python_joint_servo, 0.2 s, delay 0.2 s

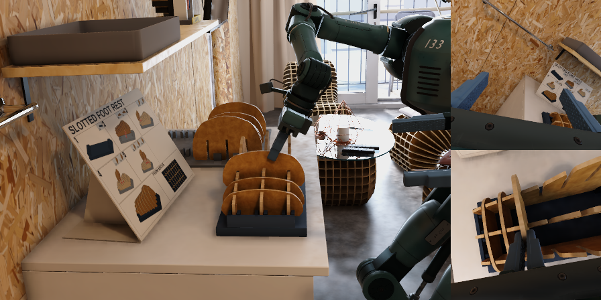R joints 108 5 -109 97 -102 77 105, 477 30 148, 45 -8 -89, -19 -98 -1, 5. L joints -10 32 69 119 -86 74 -12, 354 508 298, 97 -23 -7, -19 -92 35, 110. Torso joints 311. Base. Camera 646 1229 546, -4 -95 -30, -100 6 -5
right.servo_j([1.876, 0.088, -1.902, 1.696, -1.774, 1.336, 1.840])
right.gripper.move(0.005)
left.servo_j([-0.166, 0.566, 1.204, 2.082, -1.500, 1.286, -0.204])
left.gripper.move(0.110)
torso.move(0.311)
base.move(0.000, 0.000, 0.000)

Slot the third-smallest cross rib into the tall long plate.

right.servo_j([1.839, 0.069, -1.954, 1.686, -1.813, 1.290, 1.870])
right.gripper.move(0.000)
left.servo_j([-0.165, 0.571, 1.204, 2.081, -1.501, 1.285, -0.199])
torso.move(0.309)
